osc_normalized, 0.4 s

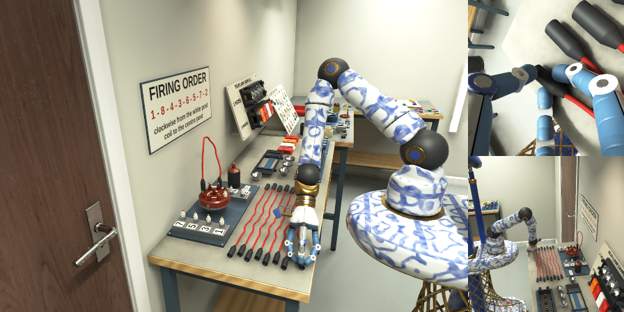R 343 170 19, -6 67 -74, 6 -74 -67, 19, tips 0 -19 147, 15 8 147, -16 8 147. Base. Camera 271 894 623, 32 -87 -37, -94 -34 -3

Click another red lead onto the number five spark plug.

[0.000, 0.000, 0.000, 0.000, 0.000, 0.000, 1.00, 0.000, 0.000, 0.000, -0.028, 0.009, -0.018, 0.000, 0.000, 0.000, 0.000, 0.000, 0.000]
